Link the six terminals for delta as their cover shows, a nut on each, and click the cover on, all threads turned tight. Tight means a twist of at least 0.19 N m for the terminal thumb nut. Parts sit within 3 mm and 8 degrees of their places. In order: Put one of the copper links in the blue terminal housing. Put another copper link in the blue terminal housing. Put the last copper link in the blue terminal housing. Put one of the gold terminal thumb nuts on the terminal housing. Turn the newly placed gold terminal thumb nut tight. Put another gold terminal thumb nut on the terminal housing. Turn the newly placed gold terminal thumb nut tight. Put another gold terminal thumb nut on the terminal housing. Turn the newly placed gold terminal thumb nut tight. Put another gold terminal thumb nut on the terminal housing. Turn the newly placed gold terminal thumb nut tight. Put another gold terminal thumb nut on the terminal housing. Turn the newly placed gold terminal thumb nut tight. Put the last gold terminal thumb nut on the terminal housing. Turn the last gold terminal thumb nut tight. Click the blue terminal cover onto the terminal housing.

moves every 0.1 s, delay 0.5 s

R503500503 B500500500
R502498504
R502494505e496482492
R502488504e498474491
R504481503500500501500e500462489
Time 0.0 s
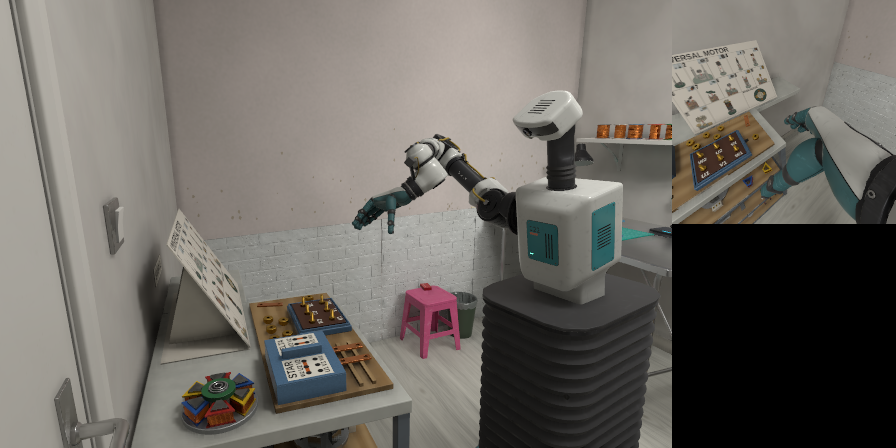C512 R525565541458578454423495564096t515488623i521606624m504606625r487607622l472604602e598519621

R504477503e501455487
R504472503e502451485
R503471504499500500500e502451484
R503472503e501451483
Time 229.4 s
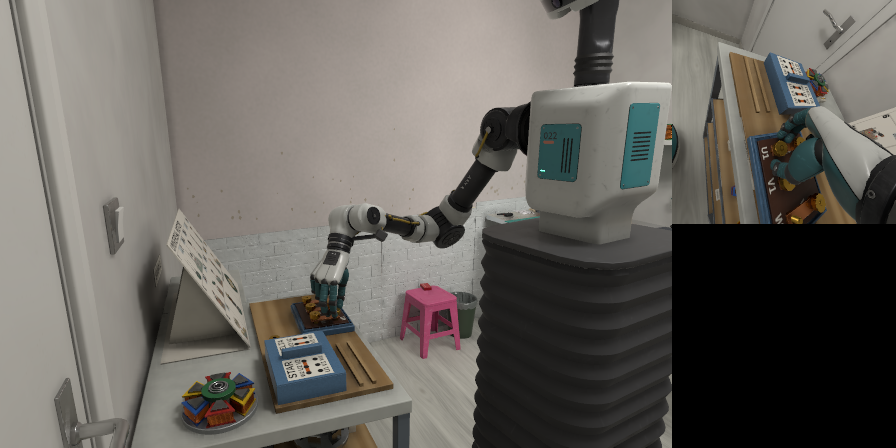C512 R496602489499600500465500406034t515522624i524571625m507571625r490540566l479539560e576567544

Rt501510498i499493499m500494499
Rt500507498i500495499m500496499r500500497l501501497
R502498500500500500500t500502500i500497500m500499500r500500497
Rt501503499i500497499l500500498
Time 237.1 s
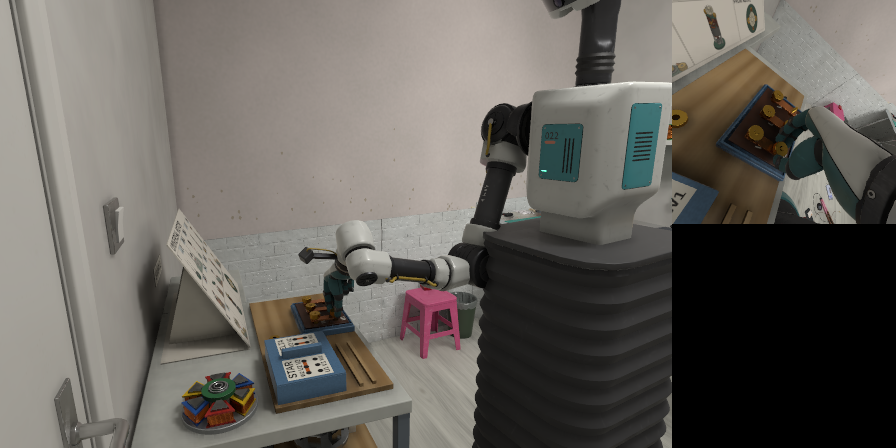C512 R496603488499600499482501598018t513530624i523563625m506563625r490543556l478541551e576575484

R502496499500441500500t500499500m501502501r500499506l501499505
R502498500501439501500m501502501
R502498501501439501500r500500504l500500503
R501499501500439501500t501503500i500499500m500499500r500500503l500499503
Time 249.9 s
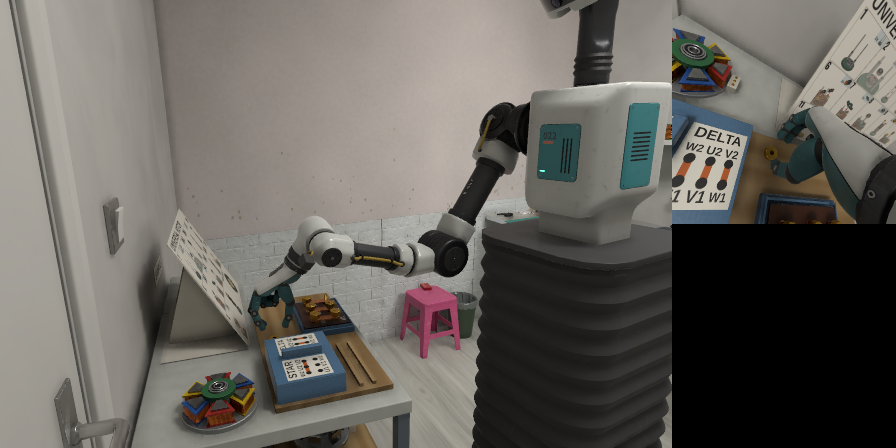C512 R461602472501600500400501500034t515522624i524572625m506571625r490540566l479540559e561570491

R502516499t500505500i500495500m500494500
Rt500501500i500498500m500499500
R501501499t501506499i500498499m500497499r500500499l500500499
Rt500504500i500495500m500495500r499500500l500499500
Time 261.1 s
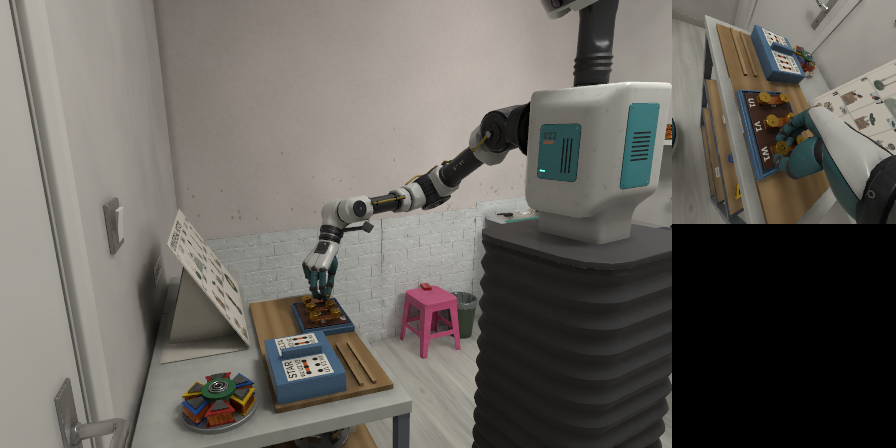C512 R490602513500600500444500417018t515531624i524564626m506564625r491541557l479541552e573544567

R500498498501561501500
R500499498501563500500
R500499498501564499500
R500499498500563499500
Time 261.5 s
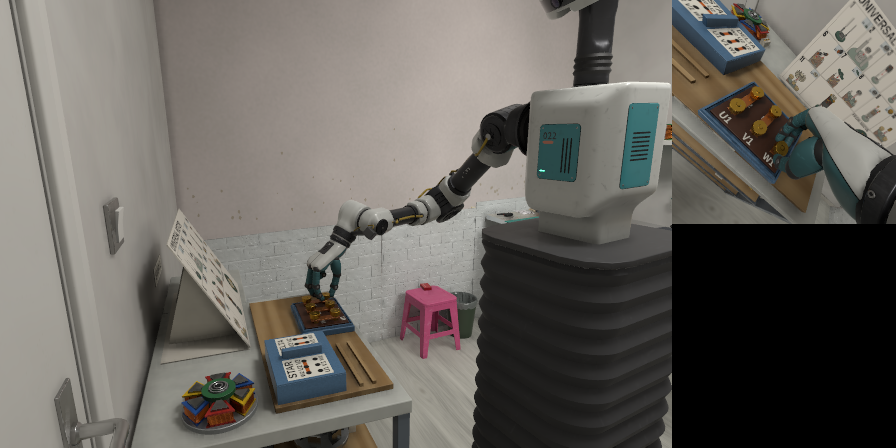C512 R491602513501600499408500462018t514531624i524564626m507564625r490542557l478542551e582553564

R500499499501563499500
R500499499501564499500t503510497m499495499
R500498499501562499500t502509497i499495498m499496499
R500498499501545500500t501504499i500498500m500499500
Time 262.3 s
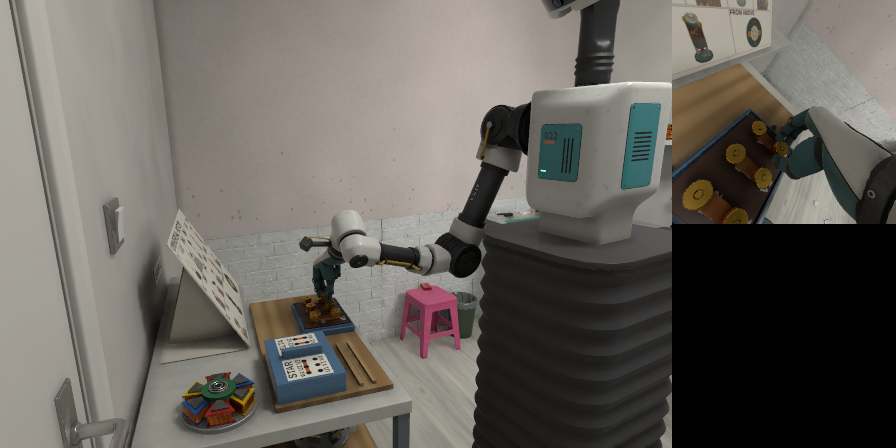C512 R490603512500600499467501594018t515531624i524563625m506563625r490543556l478542551e576577510

R501496499500459500500i500506500m500505500r500499503l500499503
R502497500500443500500i500503500r500498507l501498505
R503497501501437501500l500499503
R503498501501436501500r500500504
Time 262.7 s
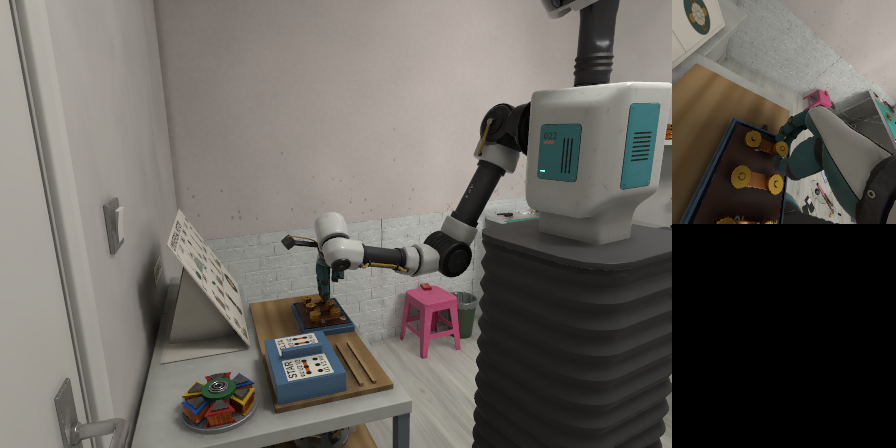C512 R490602512499600500495500600022t514528624i524565625m507566625r490543556l478542551e568574504

R502498500500436501500r500500502l500500502
R501498499500437500500r500500502
R501498499500438500500
R501498498499440500500r500500502l500500502
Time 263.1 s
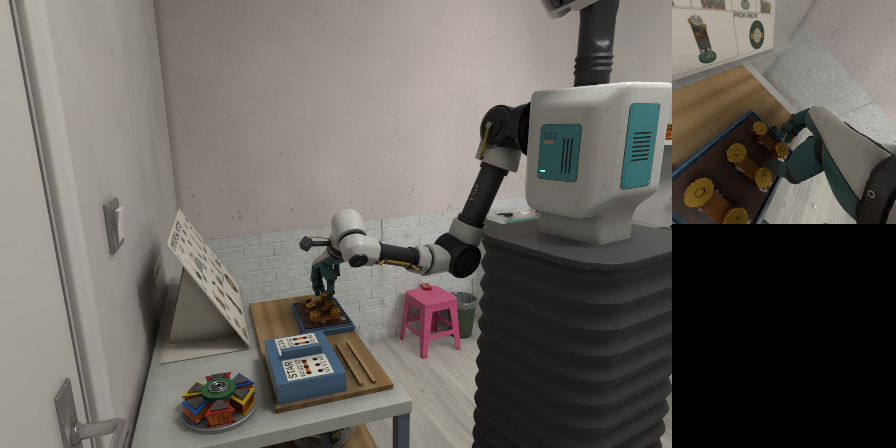C512 R490602512500600499446501584034t515522624i524572625m507572625r490541561l479540555e576577510

R501498498499443500500
R500498498499448500500
R500498499499453500500l501499501
R499498500499458500500
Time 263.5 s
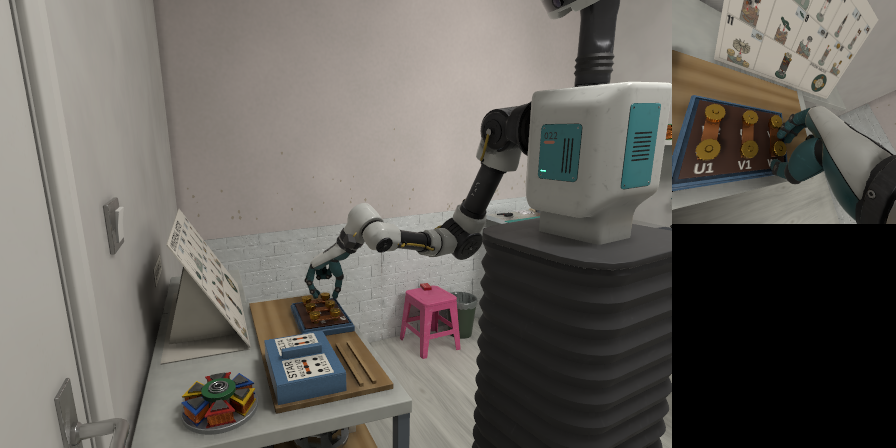C512 R490602513500600501401500516034t515522624i524572625m507572625r490541565l478540557e586574537

R499498500499459500500
R499498500500459500500
R499498499500458500500t500503500i500497500m500497500
R499499499500454500500t500504500i499497500m500499500r500500499l500500499
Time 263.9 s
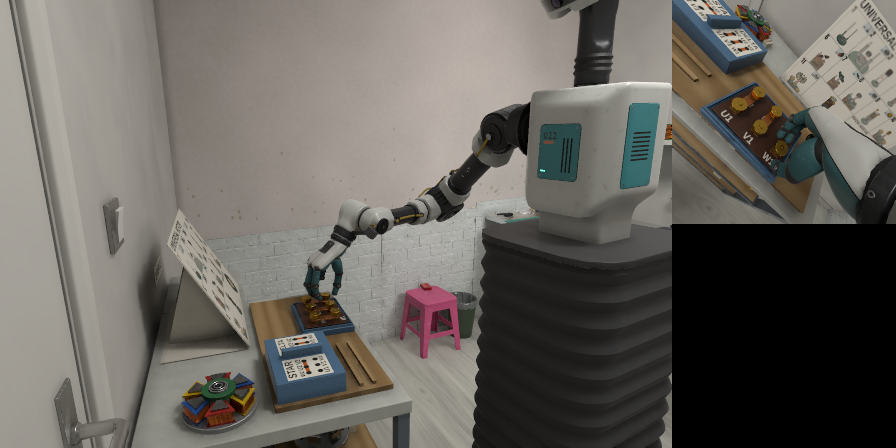C512 R491602513500600501416500445034t515522624i524572625m507572625r490541566l478540559e582553564

R499500499500449500500t500503500i500497500m500498500l500501500
R500500498500445500500t500506500i500495500m500491500l500501500
R500499498500443500500t500504500i500495500l500500501
R501499498500452499500t500504500i500494500m500496500
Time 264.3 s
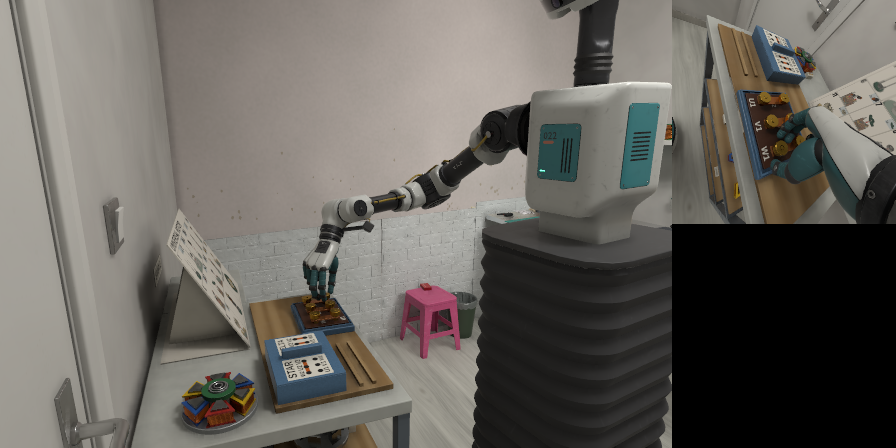C512 R491602513500600500457500410034t515522624i524572625m507572625r490541566l479539560e573544568

R501498499501473499500t500503500i500495500m500502500
Rt500502500i500498500m500499500
R502498501501499500500t501507498i499498499m500496499r500500499l500500498
Rt500506498i499497498r500500497l501500497
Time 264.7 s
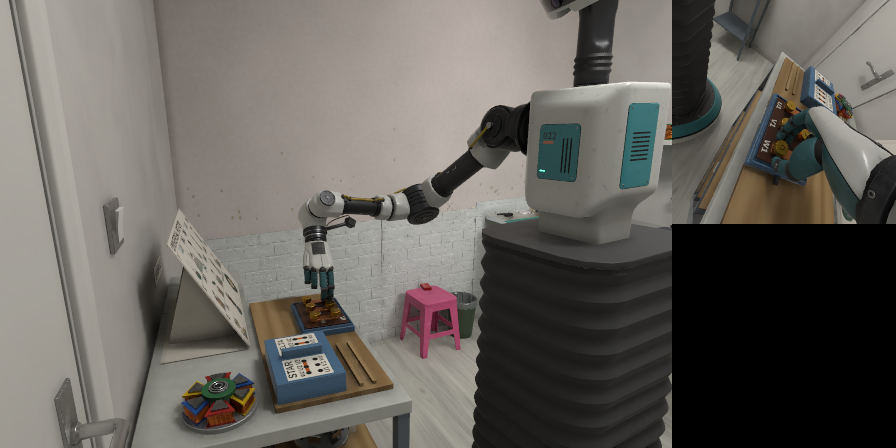C512 R490602513499600499523500403023t515528624i524566626m507566625r490541566l479540559e561552554

R502499500500503500500
R501499500501522500500t501506499i500496499r500500497l501500497
R502499501501543500500r500500497
R502498501500555500500t502508498i499496499m499496499l500500498
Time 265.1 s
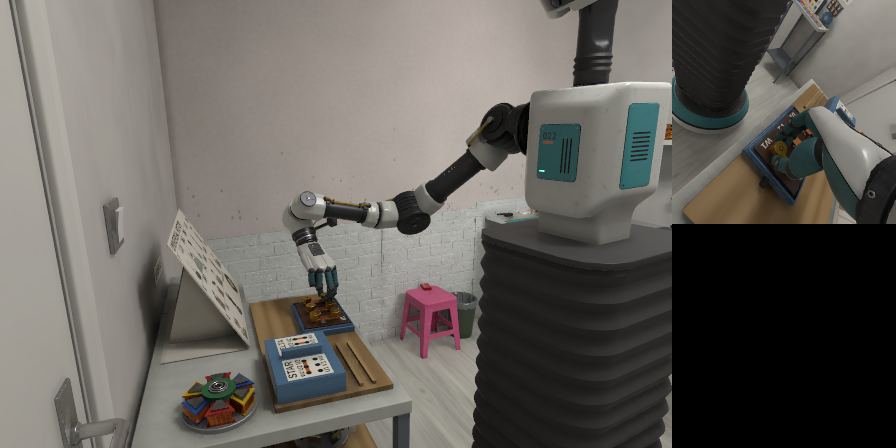C512 R490602513500600499553499415020t515529625i524564626m507564625r490541566l479539560e552555540

R503498501499556501500t502508498i499495499r500500497l500500498
R502499500499552501500t503509497i499494498m499494497l500501498
R502499499499548500500t503508498m500493497r500501497l500501498
R502499498499544500500l500501498
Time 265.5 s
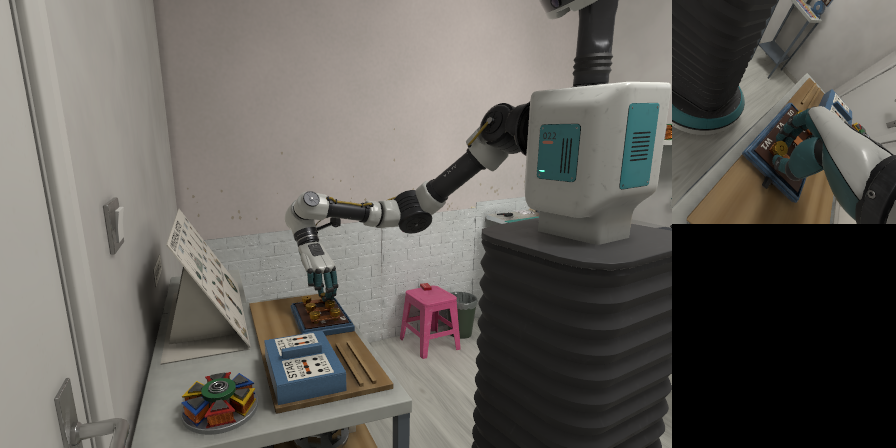C512 R490603513500600500539500408019t514530624i524564625m507563625r490540562l479539556e554555542

R502498498500542500500i498493498l500501498
R502498498500542501500r499501498
R502498498500544501500
R502498498500547501500
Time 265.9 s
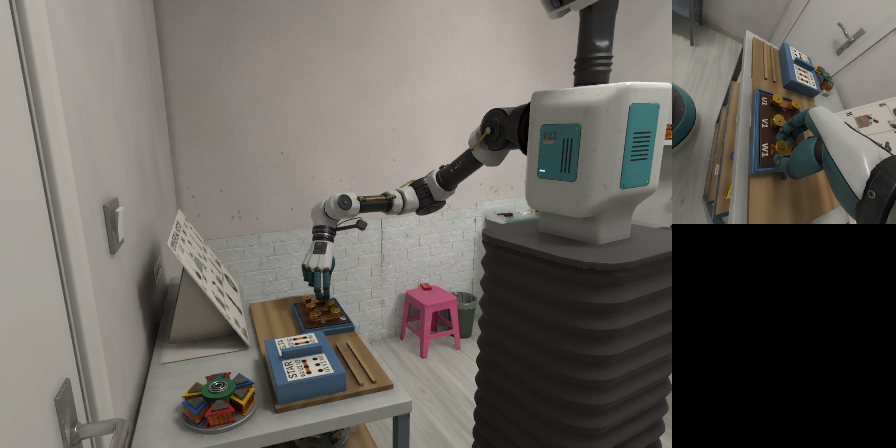C512 R490603513500600500470500405018t514531624i524565625m506564625r490540559l479540554e568547563

R501498498500552500500
R501498498500557500500
R501498498500561500500
R501498498500563501500
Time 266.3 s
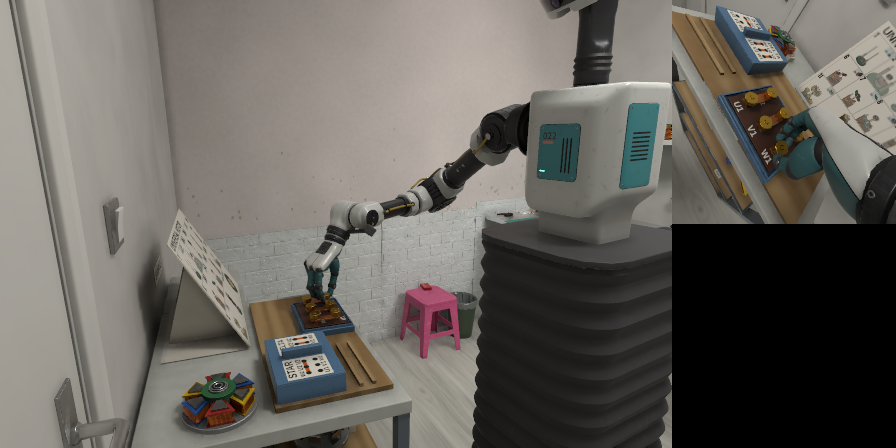C512 R490603513500600500424500435018t514531624i524564625m506563625r490542557l478541552e577546568

R500498498501564500500
R500498498501564500500
R500498497501563499500m500496499r500501499l500501499
R500498498500564500500
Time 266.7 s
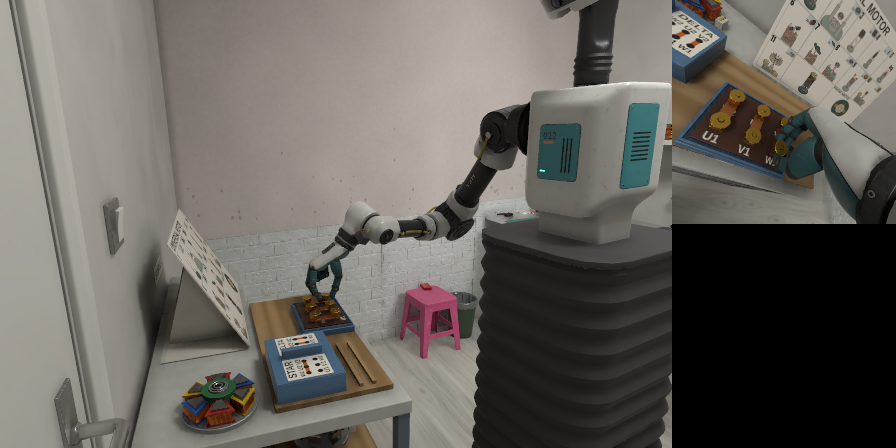C512 R491603513500600499400500498018t515531624i524564625m506563625r490542556l478541551e586564553

R500498498500562500500t501508498i499495499m500497499r500501500
R500498499501545500500t501503499i500498499m500498499
Rt500499500i500501500m500501500r500499500l500499501
R500498499501506500500t501497500i500503500m500502500r500499500
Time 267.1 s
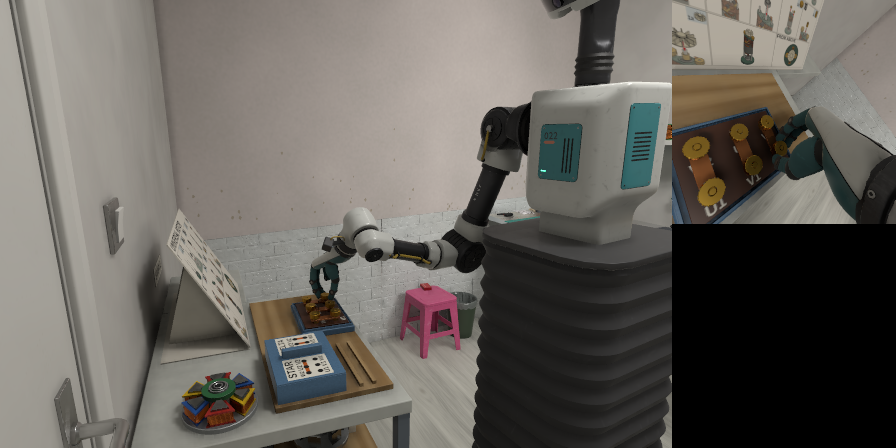C512 R491603513500600499431501573018t515530624i524564625m506562625r490542556l478541551e583578521

R501498499500500500500t501496500i500505500m500504500
R501497499500482500500t501494500i500507500m500508500r500499502l500500502
R501496499500459500500i500505500r500499506l501499503
R502496500500442500500r500499505l502497504
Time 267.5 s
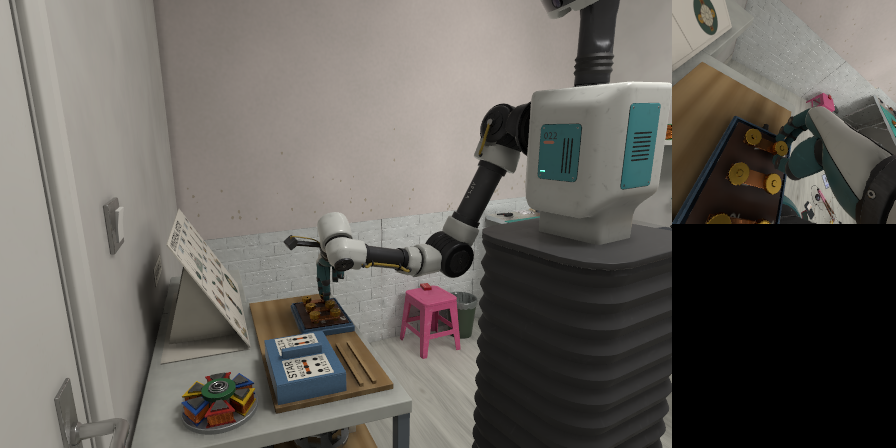C512 R490603512500600499494501600019t514529624i524564625m506563625r490543556l478542550e569575505

R503497501500438501500m500501500l501499505
R502498500500437501500r500500502
R501498500500437501500r500500502l500500503
R501498499500437501500r500500502l500500502
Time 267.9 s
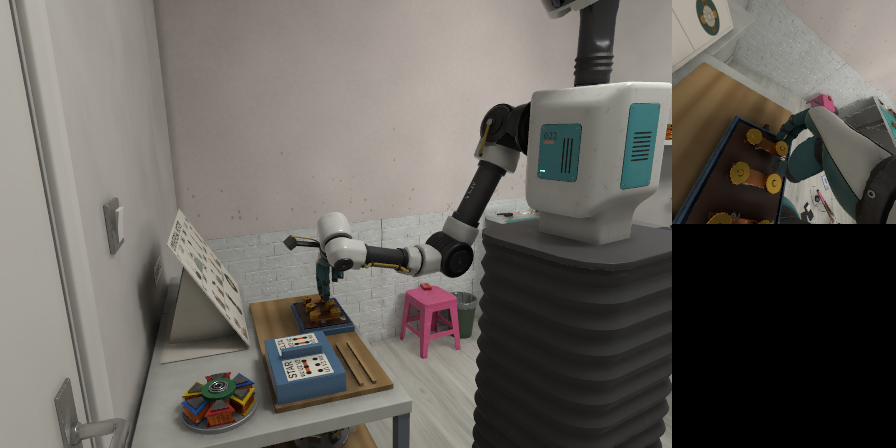C512 R490603512500600499482501598030t515524624i524570625m506569625r490541557l478541552e569575504

R501498499500437500500r500500502
R501499498500440500500r500500502
R501498498499443500500r500500502l501500501
R501498498499448500500
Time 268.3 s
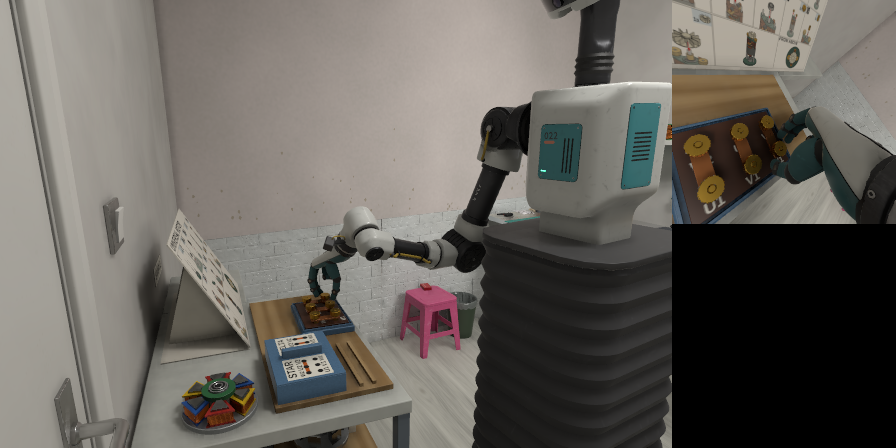C512 R490602513500600500416500555034t515522624i524571625m506572625r490540562l478540557e583578521

R500498499499454500500
R499499500499458500500
R498498500499460500500
R498498500500460499500
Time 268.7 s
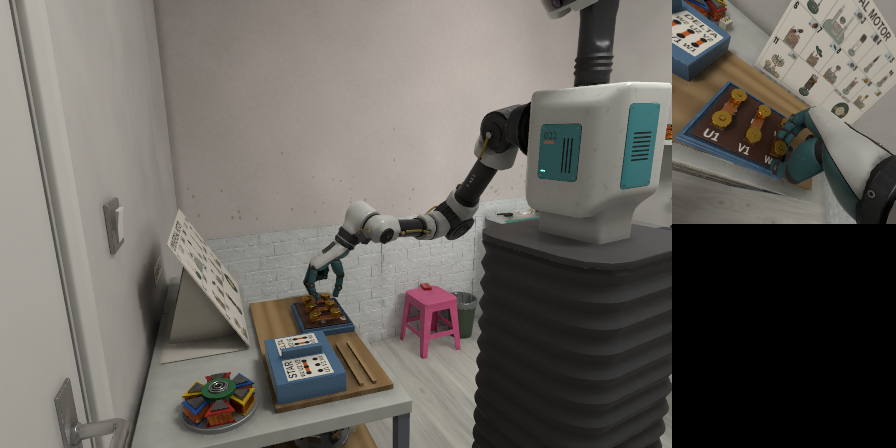C512 R491602513500600501403500476034t515522624i524572625m506572625r490540565l478539559e585564553

R499498500500458500500t500503500i500497500m500497500
R500499499500454500500t500504500i500499500m500498500l500500499
R500499499500449500500t500502500i500498500m500497500l500499500
R500499498500445500500t500509500i500491500m500495500l500499500
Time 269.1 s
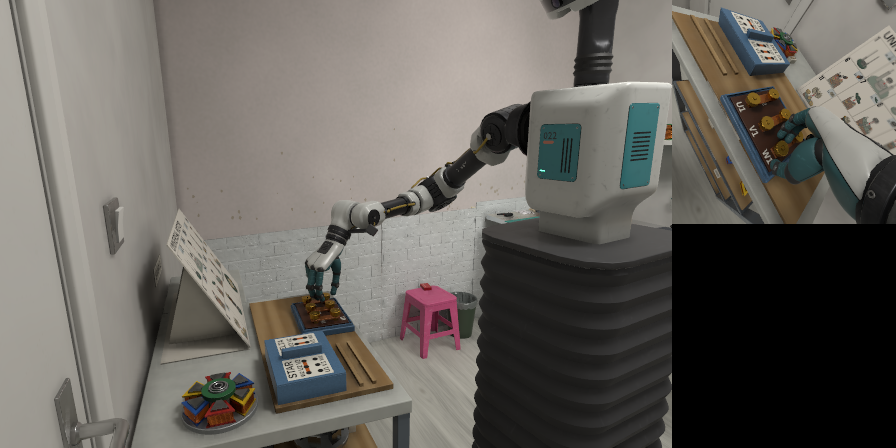C512 R491602513499600500434500424034t515522624i524572625m506572625r490540566l479539560e577546568

R500499498500442500500t500503500l500500501
R500499498500452499500t500503500i500495500m500495500
R501499498501473499500t500503500i500501500m500495500l500501500
Rt500503499i500498499m500499499
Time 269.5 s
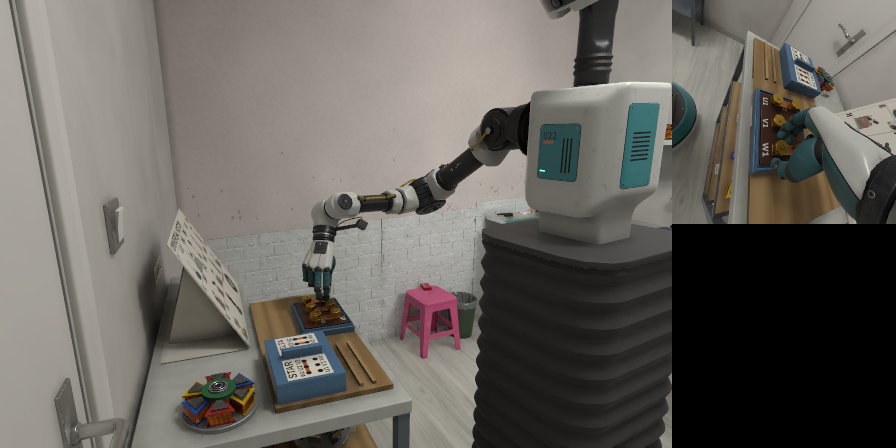C512 R490602513499600500486500401030t515525624i524570625m506569625r490540566l479539559e568547563

R502498501501499500500t500507498i499495499m500499499r500500498l500500498
Rt499507498r500500497l501500497
Rm500498499
Rm500497499r500500497l501501497
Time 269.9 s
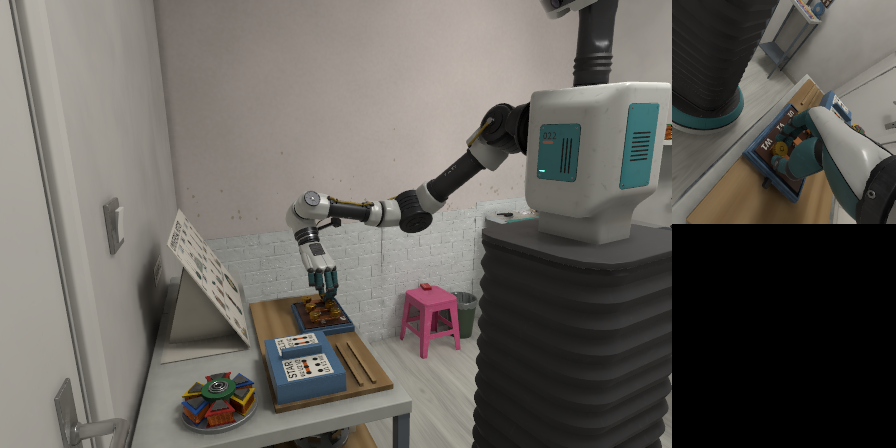C512 R490602513500600499551499414020t516528624i524564626m506564625r490540566l479539560e554555543

Rr500500497
R501499500500512500500t501507499l500500498
R501499500500533500500r500500497l500500498
R501499501500550501500
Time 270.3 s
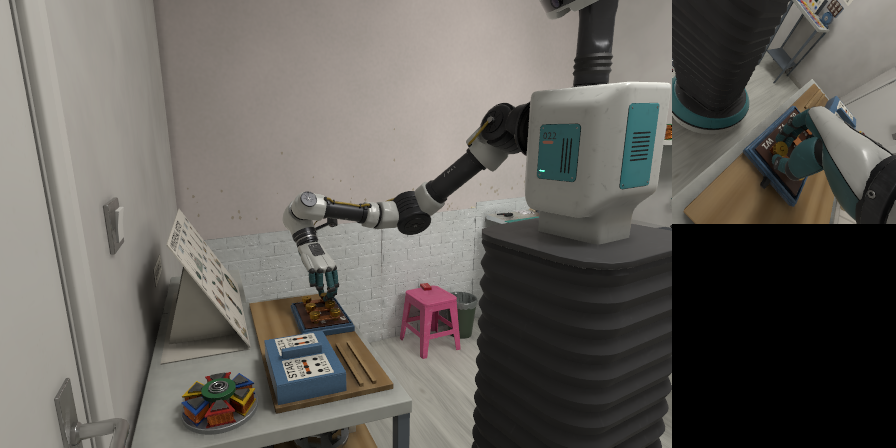C512 R490603513500600499554499416019t515530624i524563626m506564625r490540564l479539558e552555540

R502498501500556501500t501508498i499495499m500497499r500501497l500501498
R502499500500554500500i499494498m500496498l500501498
R502499499499550500500t502509497i499493498m500494498l500501498
R501499499499545500500r500501499
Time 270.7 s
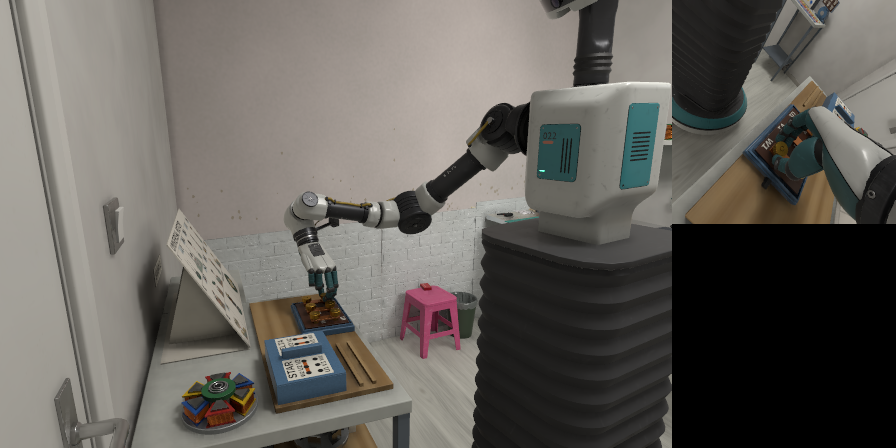C512 R490603513500600500545500411018t515530624i524563626m506563625r490540561l479540555e553555541

R501499499500542501500l500501499
R501499498500542501500r499501499
R501498498500542501500r499501499
R501498498500545500500
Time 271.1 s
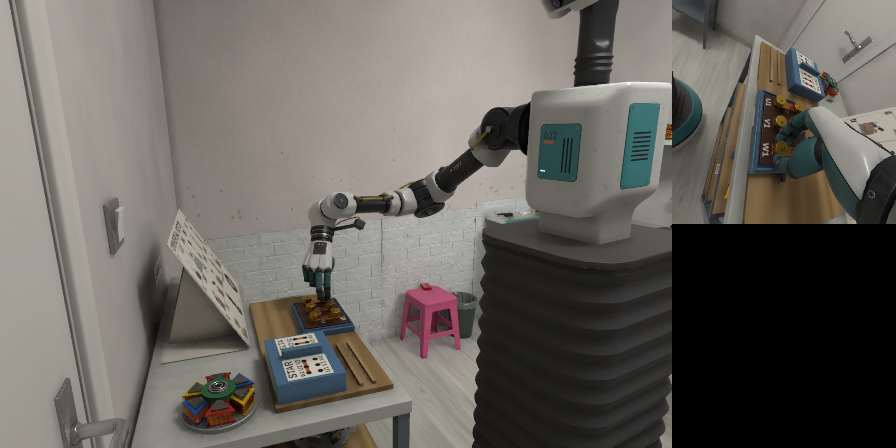C512 R490603513500600500477501403018t514531624i524563626m506564625r490541557l478541552e567549561

R501499498500549500500
R501499498500555500500
R501499499500559500500
R500498499501562500500t504509498
